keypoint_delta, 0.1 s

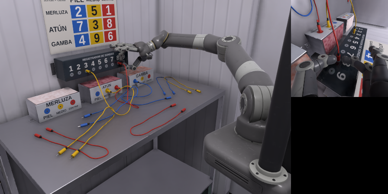R -139 306 1234, -87 39 -31, -30 -91 -30, 13, tips 0 -20 159, 30 97 176, 0 16 161, -30 97 175. Base. Camera 475, -1 39 92, 100 2 0

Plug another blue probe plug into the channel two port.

R528482478508511496504503491t500499499i500520488m500504499r500521487 B500500500
